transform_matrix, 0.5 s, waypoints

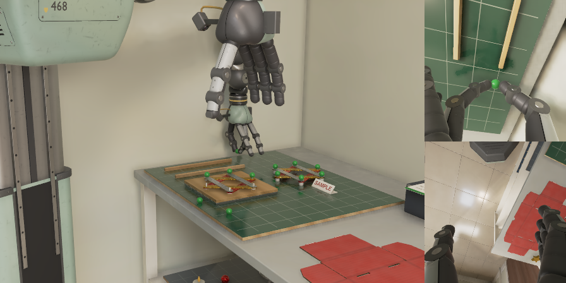R 512 -20 358, 0 0 -100, 0 100 0, 126, tips 0 -75 145, 23 74 147, 0 74 147, -23 74 147. L 10 728 54, 0 1 -100, -95 30 1, 10, tips 0 15 145, 23 -97 134, 0 -13 147, -23 -91 137. Base. Camera 948 -688 487, -58 78 -24, 81 59 0
right matrix: -1.000 0.000 -0.002 0.512 0.000 1.000 -0.003 -0.020 0.002 -0.003 -1.000 0.358; gripper: 0.126; thumb: 0.000 -0.075 0.145; index: 0.023 0.074 0.147; middle: 0.000 0.074 0.147; ring: -0.023 0.074 0.147
left matrix: -0.302 -0.953 -0.004 0.010 -0.953 0.302 0.010 0.728 -0.009 0.007 -1.000 0.054; gripper: 0.010; thumb: 0.000 0.015 0.145; index: 0.023 -0.097 0.134; middle: 0.000 -0.013 0.147; ring: -0.023 -0.091 0.137
base: 0.000 0.000 0.000

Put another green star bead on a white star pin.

right matrix: -1.000 0.000 -0.001 0.514 0.000 1.000 -0.001 -0.021 0.001 -0.001 -1.000 0.357
left matrix: -0.499 -0.867 -0.004 0.083 -0.867 0.499 0.013 0.645 -0.010 0.010 -1.000 0.082; gripper: 0.000; thumb: 0.000 0.012 0.144; middle: 0.000 -0.008 0.145; ring: -0.023 -0.092 0.137
